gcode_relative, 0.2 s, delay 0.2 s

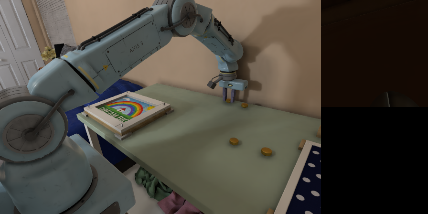R 733 -48 21, 1 0 -100, 0 -100 0, 23. Base. Camera 46 -381 341, 60 67 -42, 71 -70 -10

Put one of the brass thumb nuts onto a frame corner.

G91 G1 X-12.9 Y24.2 Z26.7 A0.0 B-0.1 C8.6 S15.5
